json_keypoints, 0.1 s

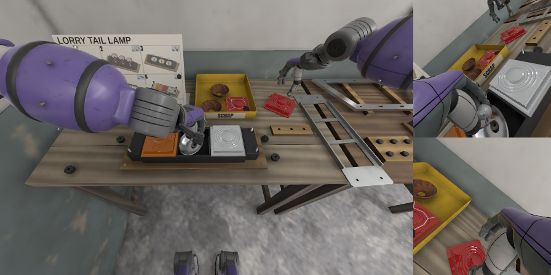R 636 -302 96, 0 0 -100, 99 11 0, 56, tips 15 11 124, 24 82 125, 6 82 125, -10 40 66. L 428 33 69, 3 -1 -100, -93 37 -3, 14, tips 16 -35 123, 26 -63 125, 7 -65 125, -10 -43 56. Base. Head 0 54. Camera 153 -2 437, 58 0 -81, 0 -100 0
{"right": {"points": [635.8, -302.8, 216.3, 597.5, -306.3, 96.4, 673.5, -298.1, 96.2], "thumb": [15.3, 11.1, 124.4], "index": [23.6, 82.4, 125.2], "middle": [6.0, 82.5, 125.4], "ring": [-9.9, 40.3, 66.1]}, "left": {"points": [424.6, 34.5, 188.5, 412.0, 39.4, 68.0, 443.9, 26.6, 69.0], "thumb": [16.2, -34.7, 123.0], "index": [25.9, -63.5, 125.0], "middle": [7.4, -64.5, 124.9], "ring": [-9.8, -43.1, 55.9]}, "base": [0.0, 0.0, 0.000], "head": [-0.001, 0.948]}

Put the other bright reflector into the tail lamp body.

{"right": {"points": [650.0, -324.1, 200.1, 612.2, -326.2, 80.1, 688.1, -321.7, 80.1], "thumb": [15.4, 10.9, 124.4], "index": [23.6, 82.1, 125.2], "middle": [6.0, 81.6, 124.9], "ring": [-9.9, 40.0, 66.2]}, "left": {"points": [423.8, 39.6, 179.9, 416.1, 43.5, 59.8, 435.0, 36.0, 60.1], "thumb": [19.6, -63.6, 108.9], "index": [21.7, -46.4, 118.9], "middle": [6.1, -49.1, 118.1], "ring": [-9.8, -42.7, 55.9]}, "base": [0.1, 0.1, 0.001], "head": [-0.001, 0.946]}
